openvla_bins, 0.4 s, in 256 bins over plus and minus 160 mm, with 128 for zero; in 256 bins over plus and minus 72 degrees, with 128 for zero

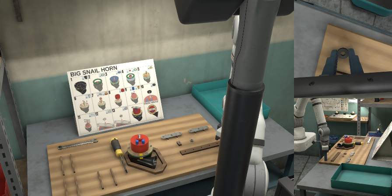R 325 216 1254, 1 87 49, -72 35 -60, 22. Base. Camera 1704, -1 -87 -50

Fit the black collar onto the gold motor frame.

126 107 116 128 128 128 42 128 128 128
